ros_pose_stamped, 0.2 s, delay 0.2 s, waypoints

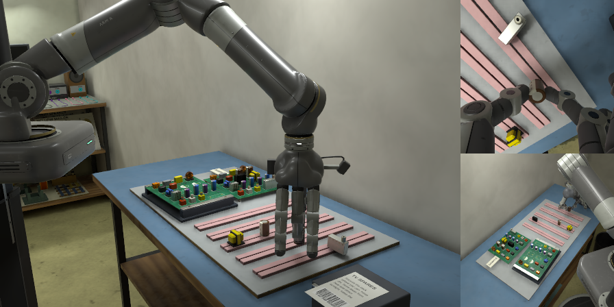R 663 -76 882, 0 -4 -100, -13 -99 4, 17, tips 0 -22 175, 30 106 171, 0 19 178, -30 106 170. Base. Camera 580 -985 1301, -6 96 -27, 100 5 -3
pose: {position: {x: 0.6626, y: -0.0762, z: 0.8817}, orientation: {x: 0.998, y: -0.065, z: -0.001, w: 0.018}}
gripper: {position: 0.0171}
thumb: {thumb_x: 0.0000, thumb_y: -0.0218, thumb_z: 0.1749}
index: {index_x: 0.0303, index_y: 0.1057, index_z: 0.1707}
middle: {middle_x: 0.0000, middle_y: 0.0186, middle_z: 0.1777}
ring: {ring_x: -0.0303, ring_y: 0.1058, ring_z: 0.1705}
base: {forward: 0.0000, left: 0.0000, turn_left: 0.000}

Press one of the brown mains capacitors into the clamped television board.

pose: {position: {x: 0.6184, y: -0.0189, z: 0.9227}, orientation: {x: 0.980, y: 0.198, z: 0.006, w: 0.021}}
gripper: {position: 0.0029}
thumb: {thumb_x: 0.0000, thumb_y: 0.0009, thumb_z: 0.1647}
index: {index_x: 0.0303, index_y: 0.0977, index_z: 0.1757}
middle: {middle_x: 0.0000, middle_y: -0.0169, middle_z: 0.1591}
ring: {ring_x: -0.0303, ring_y: 0.0953, ring_z: 0.1761}
base: {forward: -0.0001, left: 0.0000, turn_left: 0.000}
